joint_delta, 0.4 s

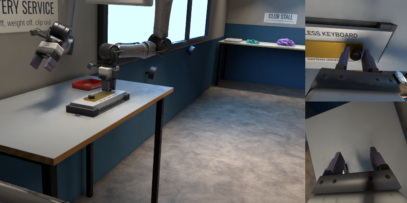R joints -3 10 -26 118 -18 -80 -141, 437 -159 192, 63 -14 -77, -22 -97 0, 70. L joints -26 -4 -32 112 -17 -92 104, 186 30 67, 0 0 -100, -97 23 0, 36. Torso joints 609. Base. Camera 1587 646 442, -93 -26 -27, -29 96 5

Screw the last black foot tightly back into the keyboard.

R500501500501500500500500 L480464528500471512751500 B500500500
